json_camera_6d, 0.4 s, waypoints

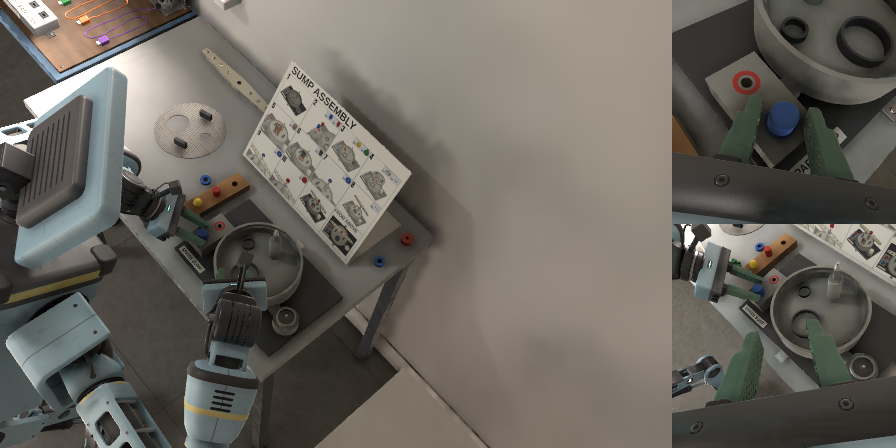R -196 96 1281, -16 -32 93, 99 -4 15, 38. L -318 20 1563, 69 45 56, -12 84 -53, 37. Base. Camera 2271, 12 -52 -84
{"right": {"position": [-0.196, 0.096, 1.281], "rotation": [0.012, -0.946, -0.323, 0.987, -0.040, 0.155], "gripper": 0.038}, "left": {"position": [-0.318, 0.020, 1.563], "rotation": [0.711, -0.300, -0.636, -0.117, 0.841, -0.528], "gripper": 0.037}, "base": [0.000, 0.000, 0.000]}

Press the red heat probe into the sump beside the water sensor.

{"right": {"position": [-0.196, 0.096, 1.281], "rotation": [0.012, -0.946, -0.323, 0.987, -0.040, 0.155], "gripper": 0.038}, "left": {"position": [-0.317, 0.008, 1.547], "rotation": [0.713, -0.310, -0.629, -0.108, 0.837, -0.536], "gripper": 0.037}, "base": [0.000, 0.000, 0.000]}
